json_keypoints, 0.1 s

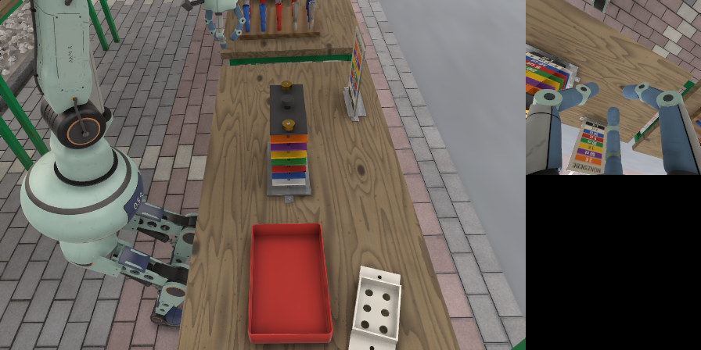R 312 284 301, 0 0 -100, 0 100 0, 35, tips 0 -30 145, 20 11 144, -20 11 144. Base. Camera 521 -712 823, -9 67 -73, 100 8 -5
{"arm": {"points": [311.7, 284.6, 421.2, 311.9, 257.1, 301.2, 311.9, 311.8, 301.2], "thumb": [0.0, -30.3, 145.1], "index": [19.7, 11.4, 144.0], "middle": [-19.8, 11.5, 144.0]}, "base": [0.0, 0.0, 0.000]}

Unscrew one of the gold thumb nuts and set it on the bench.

{"arm": {"points": [312.5, 283.7, 421.1, 312.5, 270.4, 301.1, 312.5, 297.0, 301.1], "thumb": [0.0, -11.3, 139.1], "index": [0.7, 0.4, 135.0], "middle": [-1.8, 0.5, 135.0]}, "base": [10.6, -25.4, 0.008]}
